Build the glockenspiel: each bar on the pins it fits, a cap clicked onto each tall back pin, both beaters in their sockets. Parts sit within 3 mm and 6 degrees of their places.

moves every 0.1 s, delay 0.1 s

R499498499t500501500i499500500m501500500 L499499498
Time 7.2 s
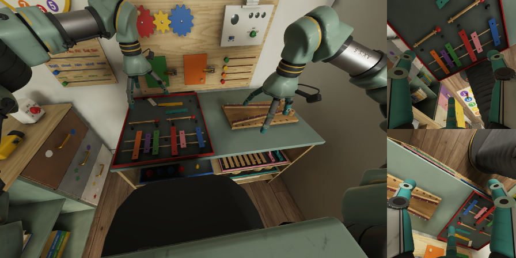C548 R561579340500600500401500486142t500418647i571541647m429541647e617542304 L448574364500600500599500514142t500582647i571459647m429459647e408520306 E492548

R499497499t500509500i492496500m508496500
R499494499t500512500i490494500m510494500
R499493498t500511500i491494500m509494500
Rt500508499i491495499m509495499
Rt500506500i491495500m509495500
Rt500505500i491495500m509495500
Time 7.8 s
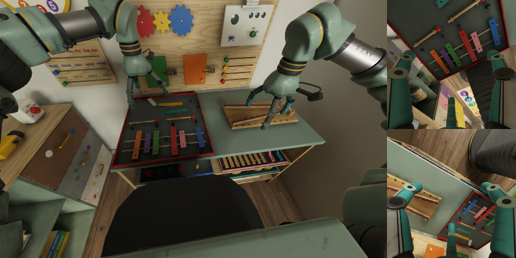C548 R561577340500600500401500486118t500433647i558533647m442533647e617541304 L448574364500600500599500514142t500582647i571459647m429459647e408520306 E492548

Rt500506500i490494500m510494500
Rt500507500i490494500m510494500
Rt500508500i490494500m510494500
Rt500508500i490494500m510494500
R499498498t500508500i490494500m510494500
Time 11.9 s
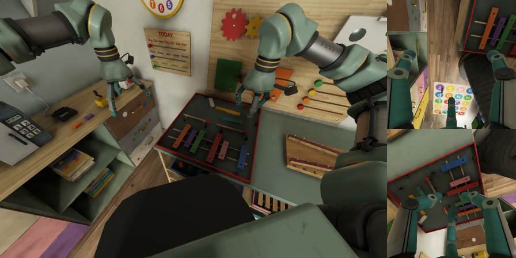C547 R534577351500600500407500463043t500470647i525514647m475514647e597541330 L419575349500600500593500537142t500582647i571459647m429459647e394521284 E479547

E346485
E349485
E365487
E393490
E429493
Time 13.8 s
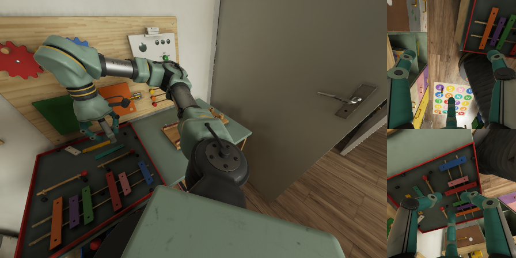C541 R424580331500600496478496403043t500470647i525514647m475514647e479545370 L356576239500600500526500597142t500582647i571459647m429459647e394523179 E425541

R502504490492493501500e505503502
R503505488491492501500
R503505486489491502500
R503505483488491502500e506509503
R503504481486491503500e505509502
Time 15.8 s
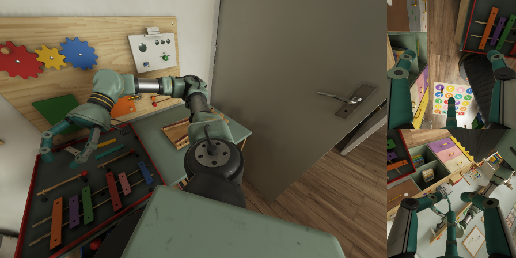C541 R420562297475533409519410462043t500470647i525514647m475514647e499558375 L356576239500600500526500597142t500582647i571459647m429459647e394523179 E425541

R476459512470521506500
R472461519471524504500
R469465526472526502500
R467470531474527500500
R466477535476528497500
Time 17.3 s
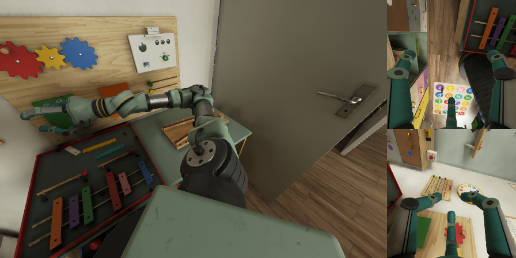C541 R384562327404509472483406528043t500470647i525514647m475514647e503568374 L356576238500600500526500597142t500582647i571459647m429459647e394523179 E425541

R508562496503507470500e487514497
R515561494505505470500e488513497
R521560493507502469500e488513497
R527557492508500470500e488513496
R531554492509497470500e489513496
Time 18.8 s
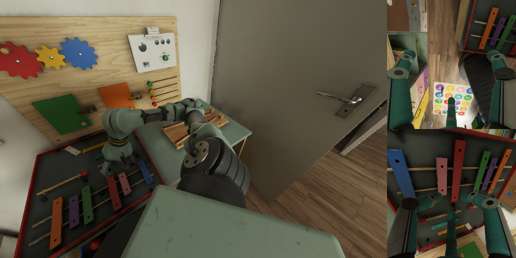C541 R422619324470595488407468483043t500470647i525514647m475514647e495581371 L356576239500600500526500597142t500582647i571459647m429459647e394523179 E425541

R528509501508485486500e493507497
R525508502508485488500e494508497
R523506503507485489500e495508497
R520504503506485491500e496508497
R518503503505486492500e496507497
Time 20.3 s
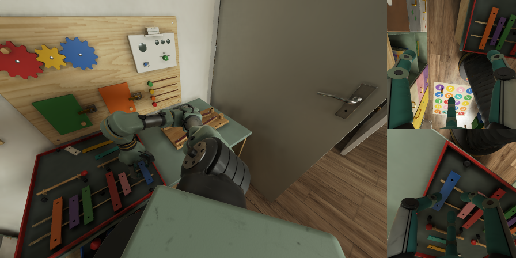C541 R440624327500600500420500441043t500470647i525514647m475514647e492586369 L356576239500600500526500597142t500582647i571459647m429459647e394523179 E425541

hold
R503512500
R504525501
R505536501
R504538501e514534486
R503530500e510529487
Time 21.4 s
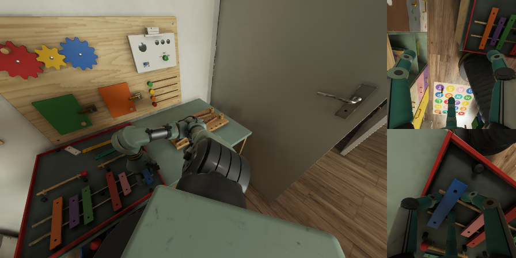C541 R441639328500600500420500441043t500470647i525514647m475514647e499599364 L356576239500600500526500597142t500582647i571459647m429459647e394523179 E425541

hold
hold
Rt500504500i496498500m504498500
Rt500505500
Rt500505500i496498500m505498500
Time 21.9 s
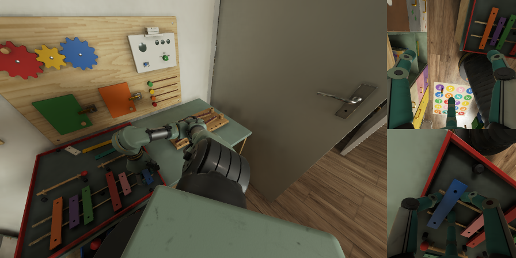C541 R441639328500600500420500441039t500472647i524514647m476514647e499599364 L356576239500600500526500597142t500582647i571459647m429459647e394523179 E425541

Rt500500499i501500500m505497500
Rt500503499i497498499m502498499
Rt500507497i493495497m506495497
Rt500512496i488492495m509493495
Rt500512496i488492495m510492495
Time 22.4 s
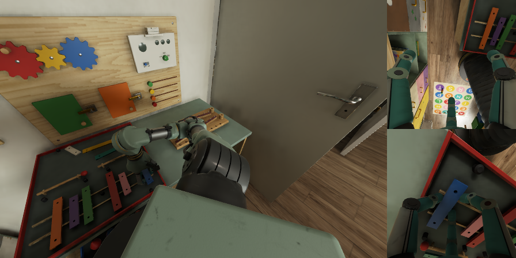C541 R441639328500600500420500441033t500473647i519513646m481513646e499599364 L356576239500600500526500597142t500582647i571459647m429459647e394523179 E425541

Rt500512496i492492496
Ri495492497m505493497
Rm503492497
Ri496492497
hold
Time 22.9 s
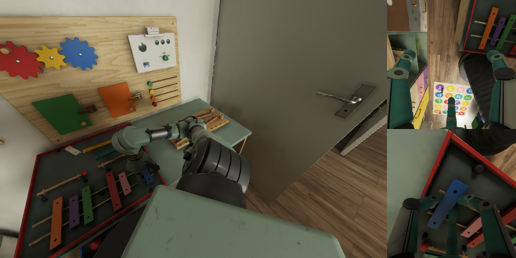C541 R441639328500600500420500440029t500473647i517512645m484512645e499599364 L356576239500600500526500597142t500582647i571459647m429459647e394523179 E425541

Ri497491497m502491498
hold
R501492500
R501479500
R502462504
R503447510i498491498m501491498e493457518
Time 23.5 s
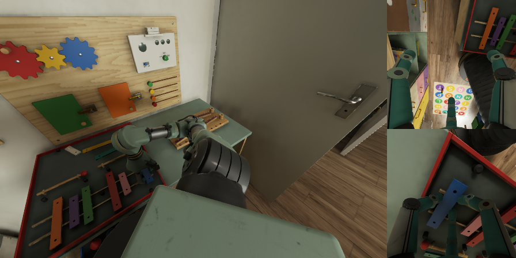C541 R441636328500600500420500441029t500472647i517511645m483511645e498594366 L356576239500600500526500597142t500582647i571459647m429459647e394523179 E425541

R506445523e504451519
R510452538e521452518
R514467552t500513495i499491498m501491498e536461514
R517482561
R521494564
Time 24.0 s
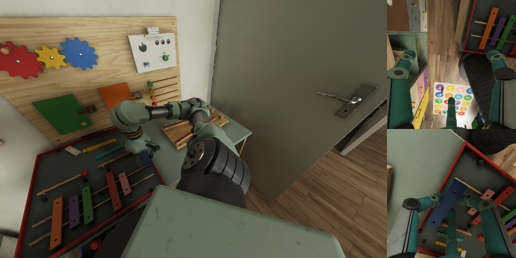C541 R444618341500600500420500441030t500472647i517511645m483511645e507576373 L356576239500600500526500597142t500582647i571459647m429459647e394523179 E425541

R525500564
R528501559e547448502
R529501553501499500500e538425501
R528501547e526417497
R532501547e520424492
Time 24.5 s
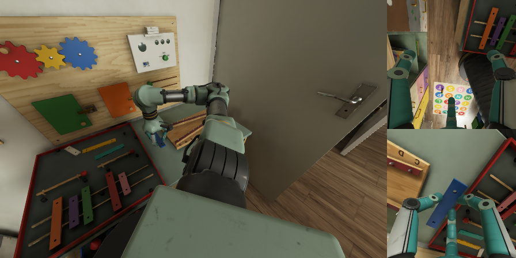C541 R454619366501600499420500441030t500472647i517511645m483511645e525552373 L356576238500600500526500597142t500582647i571459647m429459647e393522178 E425541

R537502550
R543503552
R547504552
R550504549
R552505547
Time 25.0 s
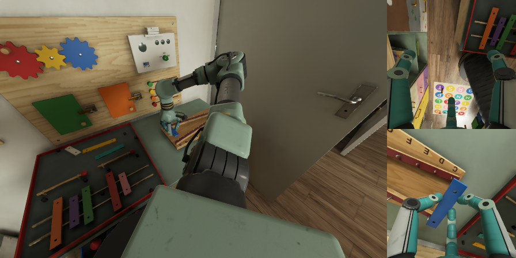C541 R470621387500600499420500440030t500472647i517511645m483511645e533533369 L356576238500600500526500597142t500582647i571459647m429459647e393523179 E425541

R553505545
R553505545
R553505545
R552505545
R548504541
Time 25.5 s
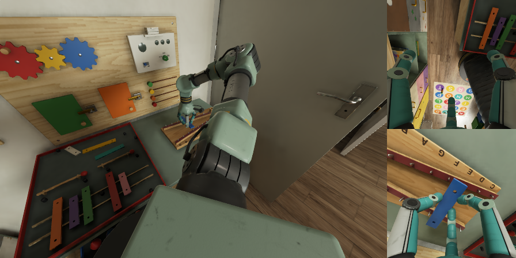C541 R491624406500600499420499440030t500472647i517511645m483511645e539531366 L356576238500600500526500597142t500582647i571459647m429459647e393523178 E425541

R542504535
R530504524
R517506513t500515494i500492498m500492498
R507505505
R502503501
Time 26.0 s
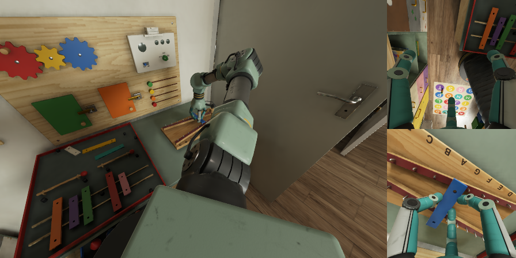C541 R505626418500600499420499440030t500472647i517511645m483511645e540534366 L356576238500600500526500597142t500582647i571459647m429459647e393523178 E425541

hold
hold
R501499498
hold
hold
hold
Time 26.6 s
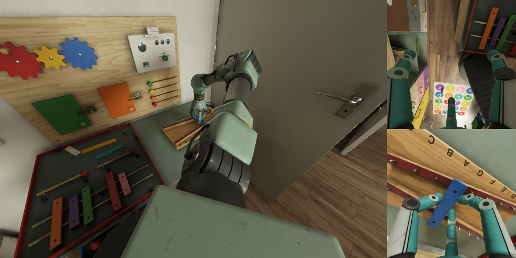C541 R505627418500600499420500440030t500472647i517511645m483511645e540535367 L356576238500600500526500597142t500582647i571459647m429459647e393523178 E425541

hold
R501499498501500500500
R502501497501500501500
R504503496502499501500
R503504496
R502505497
R501506498
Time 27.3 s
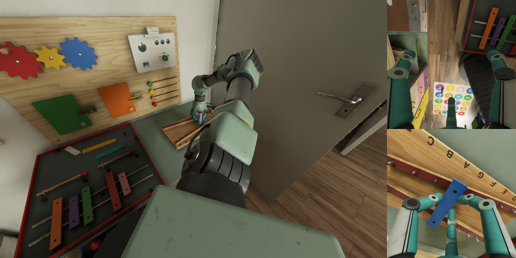C541 R506629417499600501420500439030t500472647i517511645m483511645e541534366 L356576238500600500526500597142t500582647i571459647m429459647e393523178 E425541

R501506499
R501506499
R501506499
R501505499
hold
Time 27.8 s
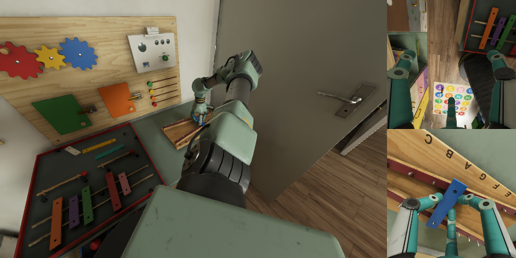C541 R506632417499600501420500439030t500472647i517511645m483511645e540536367 L356576238500600500526500597142t500582647i571459647m429459647e393523178 E425541

hold
hold
hold
R501497499
R501495499500500499500
R501493499499500499500
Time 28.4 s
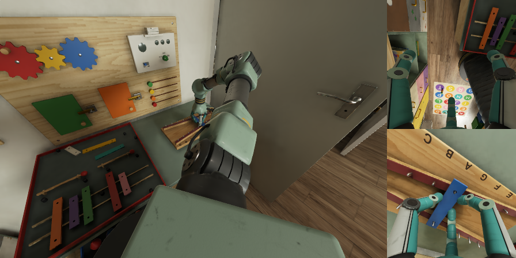C541 R506632418499600501420500439030t500472647i517511644m483511645e540536367 L356576238500600500526500597142t500582647i571459647m429459647e393523178 E425541

R501492499499499498500
R501492499499499498500
R501495499499499498500
R501498499
R501501499
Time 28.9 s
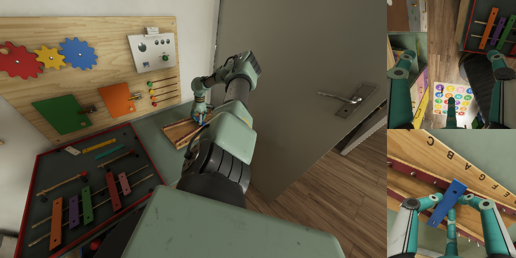C541 R506630418502600499421501439030t500472647i517511645m482511645e539536367 L356576238500600500526500597142t500582647i571459647m429459647e393523178 E425541

R501503499
R501504499
R501504499
R501504499
hold
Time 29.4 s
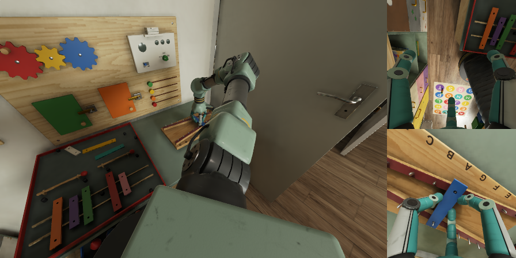C541 R506632418502600499421501439030t500472647i517511645m482511645e539537368 L356576238500600500526500597142t500582647i571459647m429459647e393523178 E425541

R501498499
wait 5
Rt500513495i499494499m503494498
Rt500506498i500496500m501496499
Rt500499500i501500500m499500500
Rt500498500i502500500m498500500
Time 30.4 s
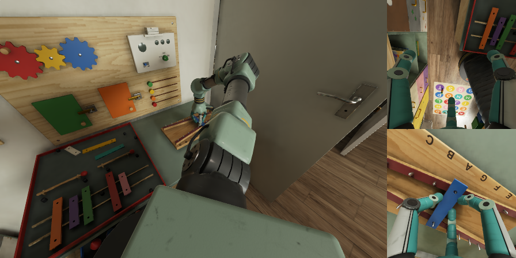C541 R506632418502600499421501439032t500471647i517512645m482512645e539537368 L356576238500600500526500597142t500582647i571459647m429459647e393523178 E425541

R501498499t500497500i503501500m497501500
Ri503501500m497501500
Rt500498500i503501500
Rt500501500i503500500m498500500
Rt500501500i503500501
R501494498i503500501
R501486498i504500501
R501475498
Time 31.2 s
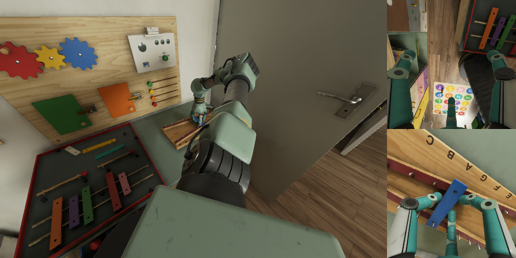C541 R506632418502600499421501439037t500470647i520514645m479513645e539536367 L356576238500600500526500597142t500582647i571459647m429459647e393523178 E425541

R500465499i503501501m498501501
R500462499500500500500i503501501m497502501
R500466499i503501501m496502501
R501476499
R501486499
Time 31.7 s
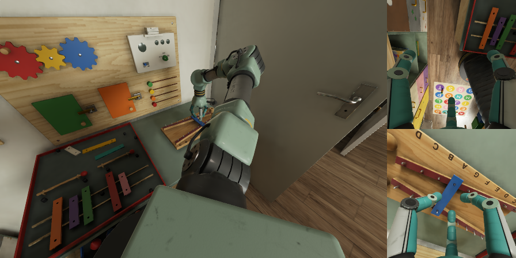C541 R506619418503600499421502439042t500470647i524514646m476514646e541530365 L356576238500600500526500597142t500582647i571459647m429459647e393523178 E425541

hold
hold
Ri501500500
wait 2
R499499498
R494500495499499500500
R486502491498498499500
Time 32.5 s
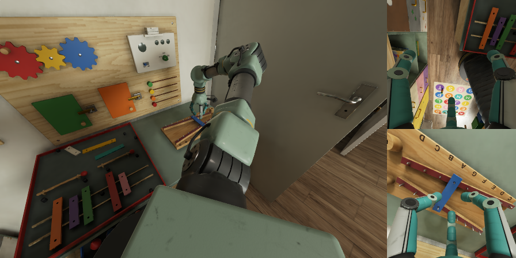C541 R506617418503600499421502439044t500470647i526515646m475515646e541530365 L356576238500600500526500597142t500582647i571459647m429459647e393523178 E425541

R478504486496497499500
R470506482494496499500
R464507477493495499500
R460508473493494498500
R456508468493494497500
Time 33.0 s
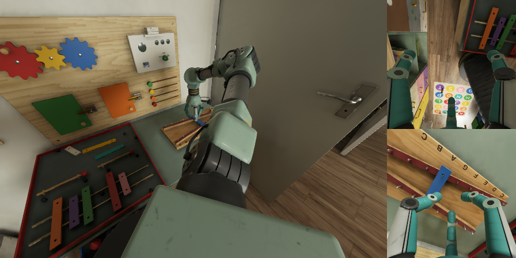C541 R495620411504600492424498435044t500470647i526515646m475515646e536534368 L356576238500600500526500597142t500582647i571459647m429459647e393523178 E425541

R454508465493494497500
R454507463493493497500
R456506462493493497500
R459505463495493498500
R462504464496494498500
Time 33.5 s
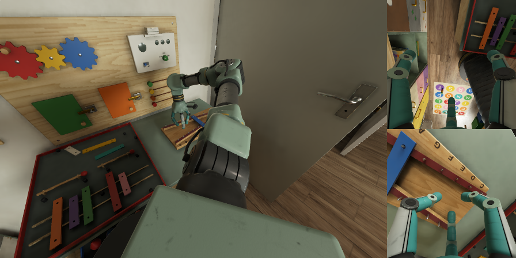C541 R477623397510598483431495428044t500470647i526515646m475515646e528546372 L356576238500600500526500597142t500582647i571459647m429459647e393523178 E425541

R466502468498495499500
R470501471500496499500e484546503 Le500500503
R475499477502498501500e486546501
R481499482504500501500e490548498
R486499488505503503500e493547496
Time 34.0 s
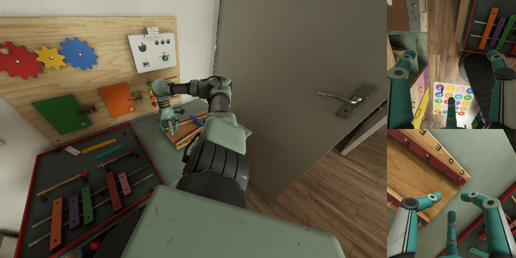C541 R463625385513598483435495424044t500470647i526515646m475515646e523563374 L356576238500600500526500597142t500582647i571459647m429459647e394522178 E425541

R490498493506505504500e495545494
R495497497507506504500e498543492
R499497500507508505500e500540491
R502497504507509505500e502536490
R505497506507509504500e502532490
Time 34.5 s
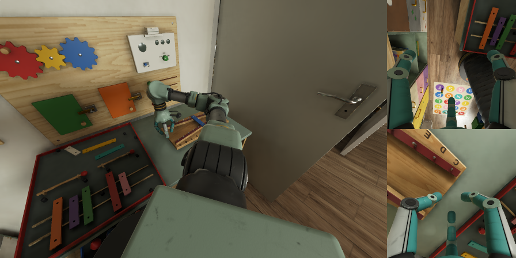C541 R459624383507599490430498429044t500470647i526515646m475515646e523580370 L356576238500600500526500597142t500582647i571459647m429459647e394522178 E425541

R506497507507509504500e502526491
R507498507506508503500e502521492
R507498506505507503500e502517493
R507498505504506502500e501513495
Re500508497
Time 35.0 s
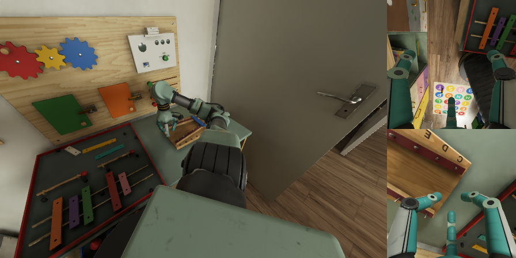C541 R461624387501600498422500438044t500470647i526515646m475515646e524589367 L356576238500600500526500597142t500582647i571459647m429459647e393522178 E425541

hold
R502498499500501500500
R501498499
hold
hold
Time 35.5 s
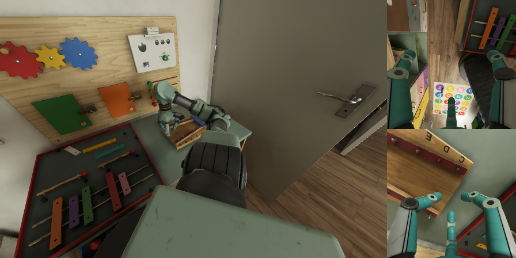C541 R462624388500600500420500440044t500470647i526515646m475515646e525589367 L356576238500600500526500597142t500582647i571459647m429459647e394522179 E425541

R499486496e501483506
R494475490e502465512
R483474475498500503500e499462513
R471482460495500505500e490475510
R461492449493500507500
R457496445493500507500
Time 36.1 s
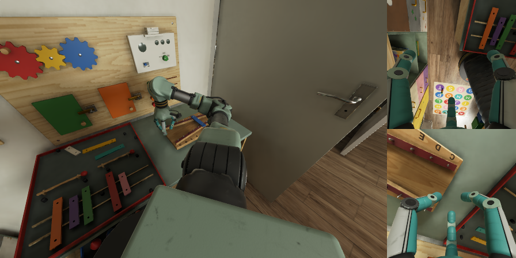C541 R456618379497600497420496440044t500470647i526515646m475515646e523579371 L356576238500600500526500597142t500582647i571459647m429459647e393522179 E425541

R456498443493500507500e468510502
R456498442493500507500e462518499
R456498442494500507500e456526495
R456498442495500506500
R455498442498500503500
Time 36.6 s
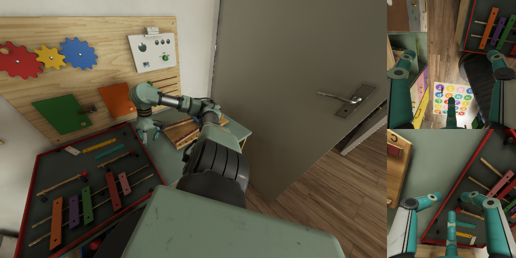C541 R437617356488599488421483441044t500470647i526515646m475515646e508584370 L356576238500600500526500597142t500582647i571459647m429459647e394522179 E425541

R455498442500500500500
R455498442503500498500e429508487
R455498442504500497500e425505482
R455498442504499497500e425503477
R455497442503500497500e426499473
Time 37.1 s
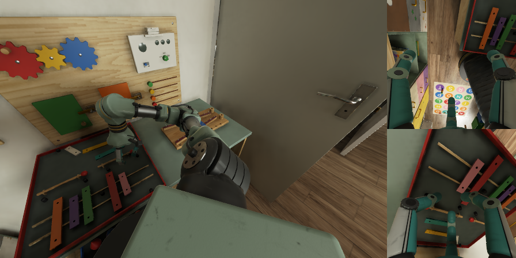C541 R419617333489599490421485441044t500470647i526515646m475515646e481587365 L356576238500600500526500597142t500582647i571459647m429459647e394522179 E425541

R455497442503500497500e430493471
R456498442503500497500e432487468
R455498442503500497500e435488463
R455498442503500497500e436489456
R455498442503500497500e440493451
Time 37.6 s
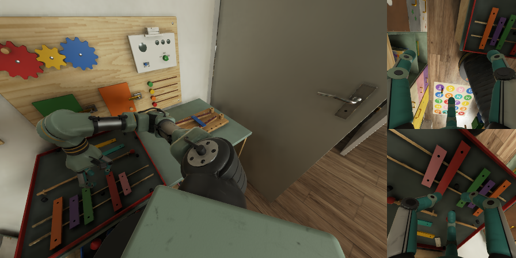C541 R401617310494600494420492440044t500470647i526515646m475515646e453583352 L356576239500600500526500597142t500582647i571459647m429459647e394522179 E425541

R456498442503500498500e444495446
R456499442503500498500e447494441
R457500444503500498500e452495438
R463507451503500498500e462502441
R471515462
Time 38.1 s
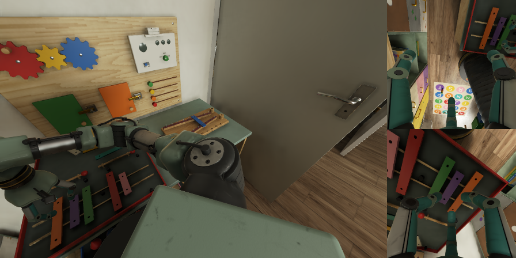C541 R382617287499600498420498440044t500470647i526515646m475515646e432580329 L356577239500600500526500597142t500582647i571459647m429459647e394522179 E425541

R483518476501500499500
R492515489
R499509497
R501505500
R502501500500500501500
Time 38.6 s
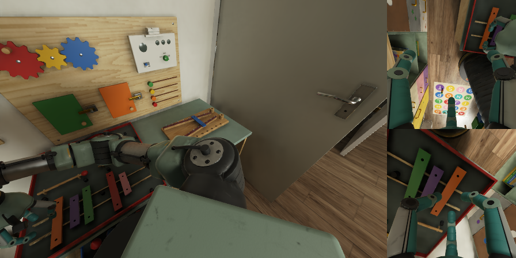C541 R376624279501600500420501440044t500470647i526515646m475515646e429584320 L356576239500600500526500597142t500582647i571459647m429459647e394522179 E425541

R501500500
hold
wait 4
R502498500
R502498501
hold
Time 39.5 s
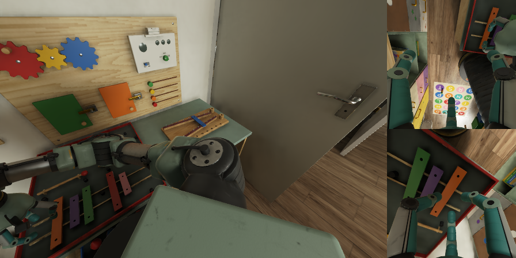C541 R376624279500600500420500440044t500470647i526515646m475515646e429584321 L356576239500600500526500597142t500582647i571459647m429459647e394522179 E425541

hold
hold
R496505506
R491513513
R485523521500501500500
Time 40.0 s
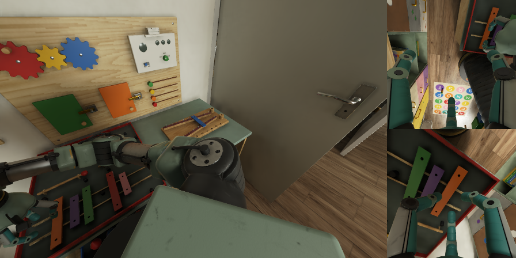C541 R375626280500600500420500440044t500470647i526515646m475515646e430585321 L356576239500600500526500597142t500582647i571459647m429459647e394522179 E425541

R482530525
R486532520e505526485
R493529512e505524486
R499521504
R501513501
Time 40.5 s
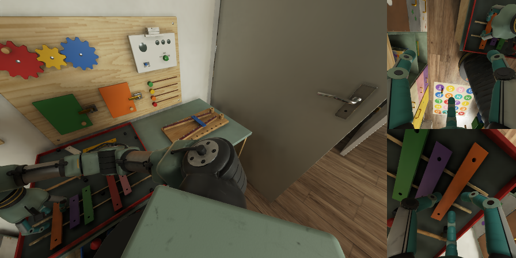C541 R370638287501600500419500441044t500470647i526515646m475515646e432594316 L356576239500600500526500597142t500582647i571459647m429459647e394522179 E425541

hold
hold
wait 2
Rt500506499i496498500m504498500
hold
hold
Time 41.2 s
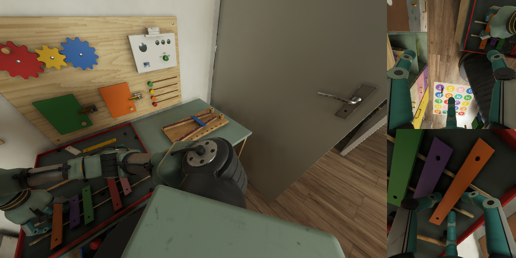C541 R370640287500600500420500441041t500472647i525514646m476514646e432596316 L356576239500600500526500597142t500582647i571459647m429459647e394522179 E425541

Rt500499500i501500500m504497500
Rt500499500
Rm504496500
Rt500503499i498498499m501498499
Rt500508498i492495498m505496497
